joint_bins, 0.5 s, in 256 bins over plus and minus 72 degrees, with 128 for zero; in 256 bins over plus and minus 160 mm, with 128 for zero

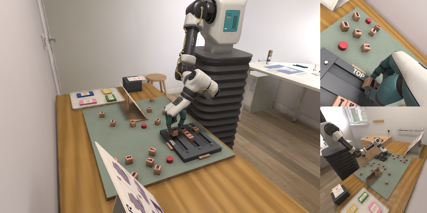R joints 16 16 84 -21 -91 75, 455 -441 74, 0 0 -100, 17 -99 0, 9, tips 15 30 124, 15 63 125, 7 45 62, -11 42 56, -22 42 51. Torso joints 436. Base. Camera 1138 -700 534, -86 25 -44, 27 96 2

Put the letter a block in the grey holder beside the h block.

128 128 127 128 129 129 0 128 128 128 128 128 128 128 128 128 128 128 128 128 128 128 128 128 128 128
